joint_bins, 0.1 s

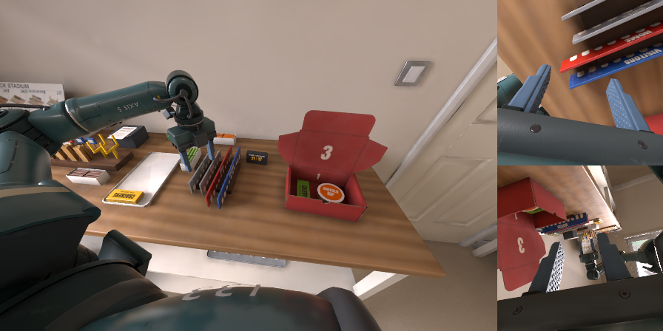R joints 81 75 -79 84 -33 89 -87, 428 -321 204, -10 86 -51, -99 -11 0, 40. L joints 93 75 -82 116 -85 99 -69, 387 344 164, 1 0 -100, 94 -35 1, 67. Torso joints 398. Base. Head 27 40. Camera 105 38 475, 68 35 -64, 45 -89 0

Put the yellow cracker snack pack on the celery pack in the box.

128 128 128 128 128 128 128 94 127 142 130 129 128 128 124 149 128 128 128 128 128 128
